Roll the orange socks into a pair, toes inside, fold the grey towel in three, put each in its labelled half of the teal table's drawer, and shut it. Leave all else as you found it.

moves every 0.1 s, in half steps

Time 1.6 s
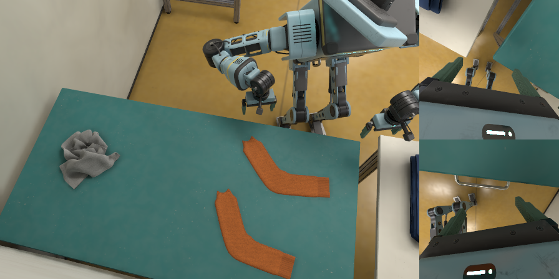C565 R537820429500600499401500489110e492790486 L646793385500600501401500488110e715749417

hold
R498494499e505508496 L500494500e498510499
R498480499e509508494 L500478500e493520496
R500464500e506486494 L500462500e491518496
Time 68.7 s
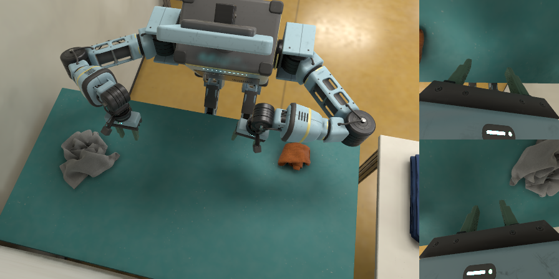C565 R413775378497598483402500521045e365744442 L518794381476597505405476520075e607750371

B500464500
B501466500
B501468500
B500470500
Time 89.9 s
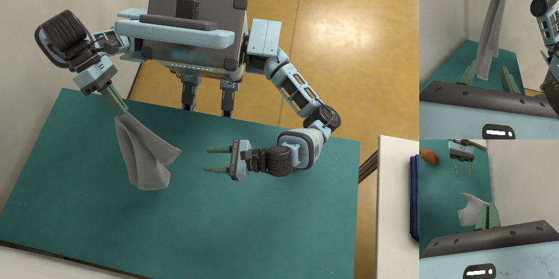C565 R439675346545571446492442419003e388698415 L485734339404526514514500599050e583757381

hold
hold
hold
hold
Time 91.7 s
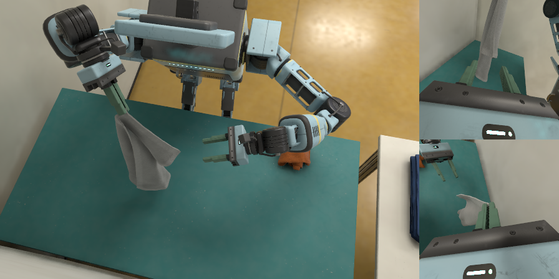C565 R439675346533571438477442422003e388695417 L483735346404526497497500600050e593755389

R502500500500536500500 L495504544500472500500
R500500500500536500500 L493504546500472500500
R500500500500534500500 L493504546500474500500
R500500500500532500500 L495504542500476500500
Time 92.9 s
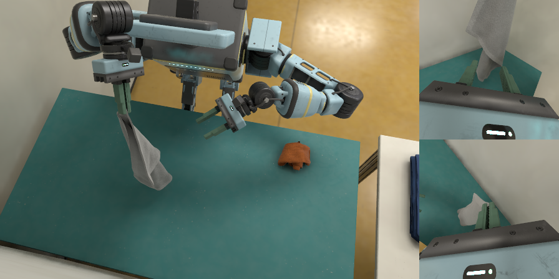C565 R439675346499571430442442442003e396690419 L481737365413526459458500591050e601747397

hold
hold
hold
hold
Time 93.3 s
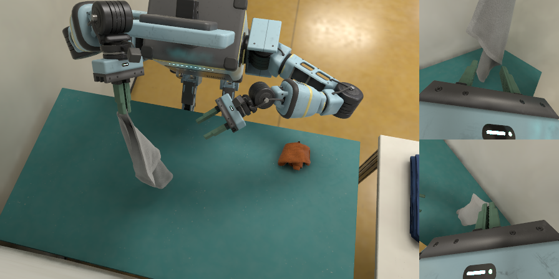C565 R439675346499571430442442442003e396690419 L481736365412526459458500591050e601747397

hold
hold
hold
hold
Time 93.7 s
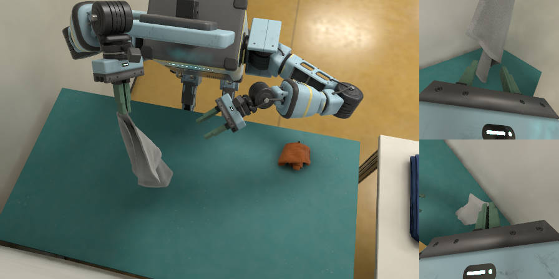C565 R439675346499571430442442442003e396690419 L481736365412526459458500591050e601747397

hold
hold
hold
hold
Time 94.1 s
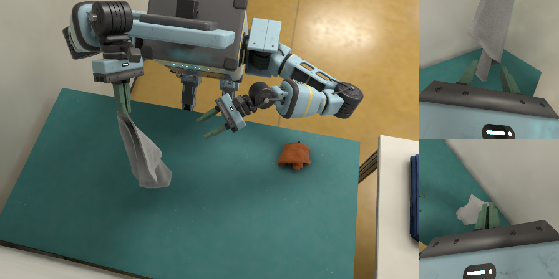C565 R439675346499571430442442442003e396690419 L481736365412526459458500591050e601747397

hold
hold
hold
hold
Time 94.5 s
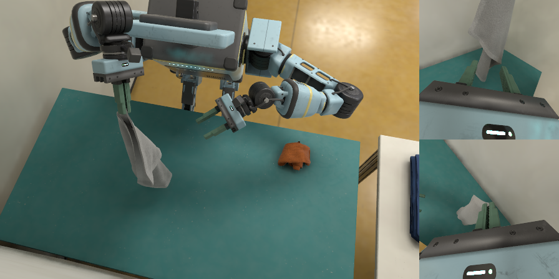C565 R439675346499571430442442442003e396690419 L481736365412526459458500591050e601747397

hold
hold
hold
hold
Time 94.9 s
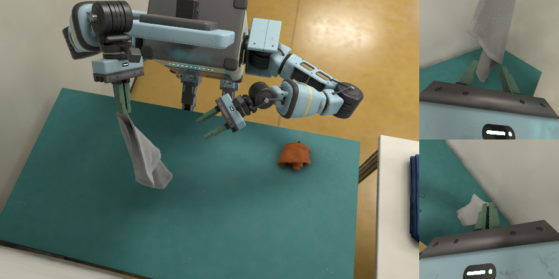C565 R439675346499571430442442442003e396690419 L481736365412526459458500591050e601747397

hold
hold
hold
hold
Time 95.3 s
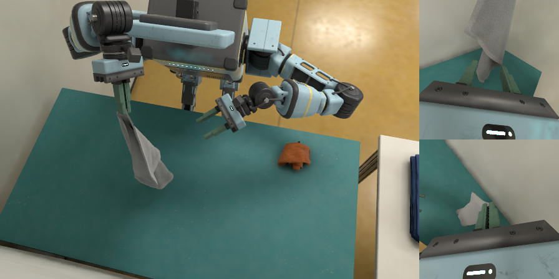C565 R439675346499571430442442442003e396690419 L481736365412526459458500591050e601747397

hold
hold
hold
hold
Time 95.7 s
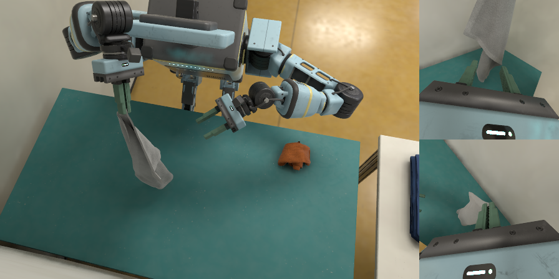C565 R439675346499571430442442442003e396690419 L481736365412526459458500591050e601747397

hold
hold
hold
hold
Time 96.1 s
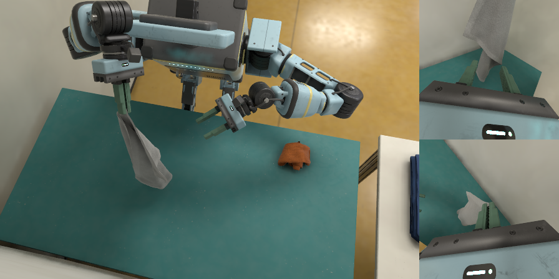C565 R439675346499571430442442442003e396690419 L481736365412526459458500591050e601747397

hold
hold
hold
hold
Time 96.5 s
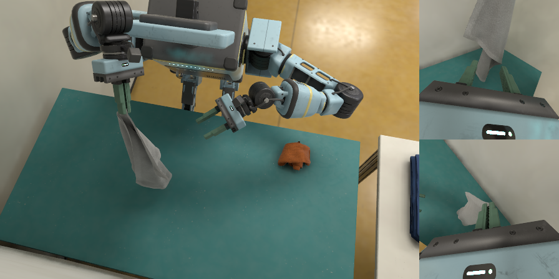C565 R439675346499571430442442442003e396690419 L481736365412526459458500591050e601747397

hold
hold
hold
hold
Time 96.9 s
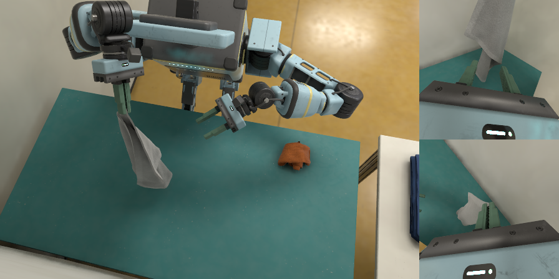C565 R439675346499571430442442442003e396690419 L481736365412526459458500591050e601747397

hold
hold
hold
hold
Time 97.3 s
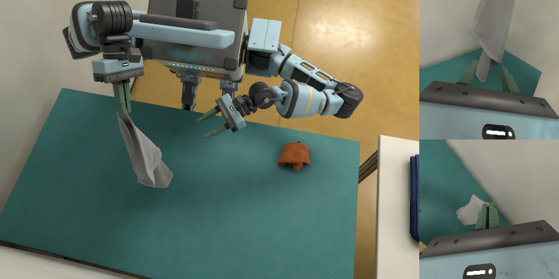C565 R439675346499571430442442442003e396690419 L481736365412526459458500591050e601747397

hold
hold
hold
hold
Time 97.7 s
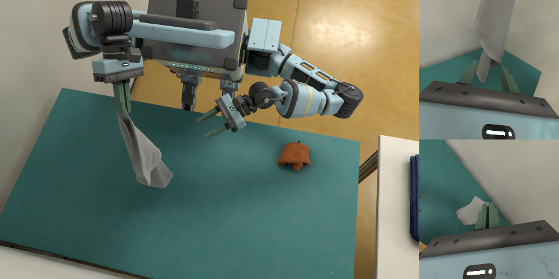C565 R439675346499571430442442442003e396690419 L481736365412526459458500591050e601747397

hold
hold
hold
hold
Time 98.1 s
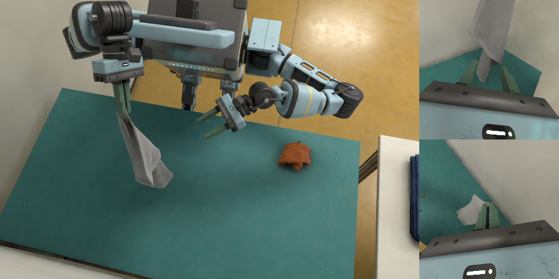C565 R439675346499571430442442442003e396690419 L481736365412526459458500591050e601747397

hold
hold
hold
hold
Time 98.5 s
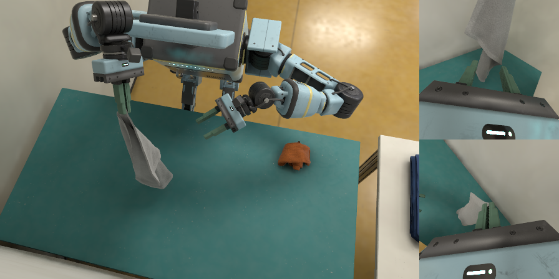C565 R439675346499571430442442442003e396690419 L481736365412526459458500591050e601747397

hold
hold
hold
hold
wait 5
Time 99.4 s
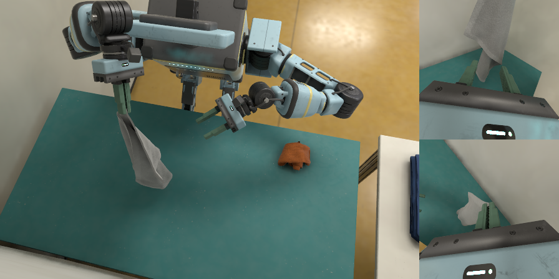C565 R439675346499571430442442442003e396690419 L481736365412526459458500591050e601747397

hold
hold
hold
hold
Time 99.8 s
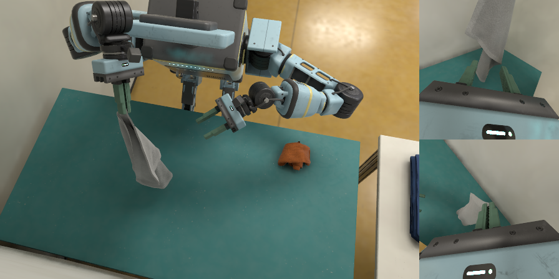C565 R439675346499571430442442442003e396690419 L481736365412526459458500591050e601747397

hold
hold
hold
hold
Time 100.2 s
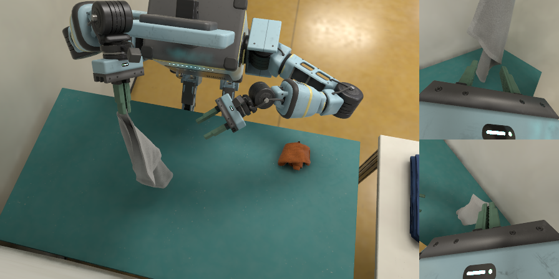C565 R439675346499571430442442442003e396690419 L481736365412526459458500591050e601747397

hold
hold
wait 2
L501500496500504500500
R500500500500498498500 L502498489500506500500
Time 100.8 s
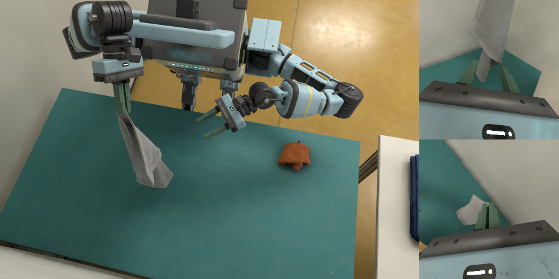C565 R439675346499571430442442442003e396690419 L481736365412526460458500591050e601747397

R500500500500494498500 L504498481500510500500e503494505
R498500498500490500500 L502498473500516500500
R498500500500488500500 L505498464500522500500
R500500500500486500500 L505496458500526500500
